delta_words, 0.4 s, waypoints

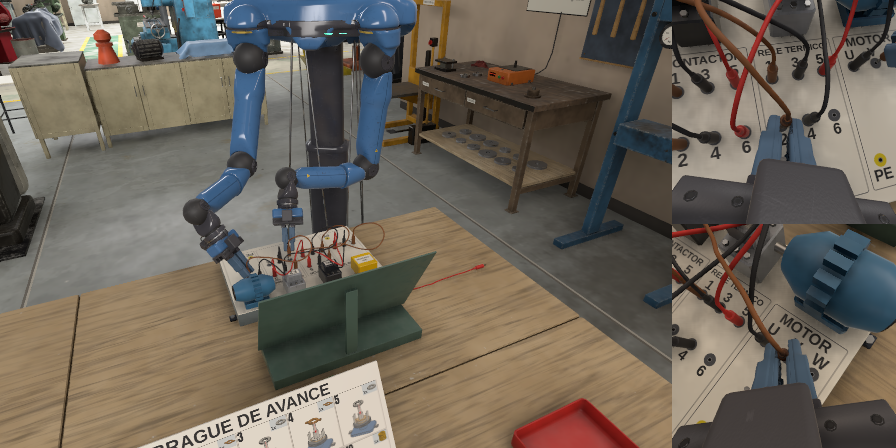R -277 761 1008, 58 78 -23, -37 0 -93, 10. L -165 762 1132, 3 79 -62, -100 0 -6, 10. Base. Camera 846, -1 51 86, 100 2 0

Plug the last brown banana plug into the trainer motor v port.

R left 1 down 9 away 1 tipaway 0 close 9 L down 9 close 10 B500500500
